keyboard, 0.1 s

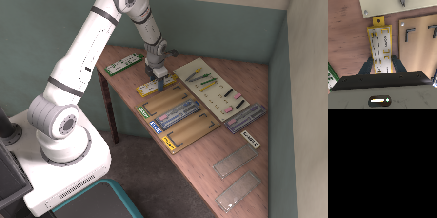R -35 1137 1007, -1 100 -1, 53 0 -85, 57. Base. Camera 1151, 0 80 61, 100 0 0

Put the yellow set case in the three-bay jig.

> r3 x6
